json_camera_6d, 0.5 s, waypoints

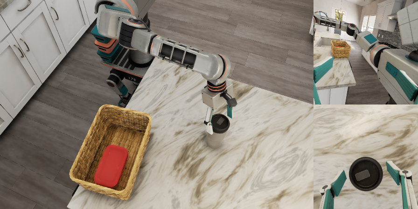R 245 68 1087, 21 72 66, -78 53 -33, 100. L 247 -692 1357, -72 62 -31, -69 -59 41, 144. Camera 2049, -3 -55 -84
{"right": {"position": [0.245, 0.068, 1.087], "rotation": [0.588, 0.442, -0.677, -0.780, 0.530, -0.331], "gripper": 0.100}, "left": {"position": [0.247, -0.692, 1.357], "rotation": [-0.077, -0.508, -0.858, -0.691, -0.593, 0.413], "gripper": 0.144}}

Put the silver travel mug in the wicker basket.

{"right": {"position": [0.242, 0.066, 1.096], "rotation": [0.523, 0.281, -0.804, -0.782, 0.534, -0.322], "gripper": 0.100}, "left": {"position": [0.247, -0.692, 1.357], "rotation": [-0.077, -0.507, -0.858, -0.692, -0.593, 0.413], "gripper": 0.144}}
